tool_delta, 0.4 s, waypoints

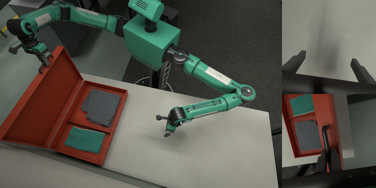R -571 634 529, -1 98 -18, -96 4 27, 10. L 135 944 231, -15 99 -5, 25 8 96, 110. Base. Camera 1944, -3 89 45, 100 4 0

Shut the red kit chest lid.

R498442508494499498497 L500500500 B500500500
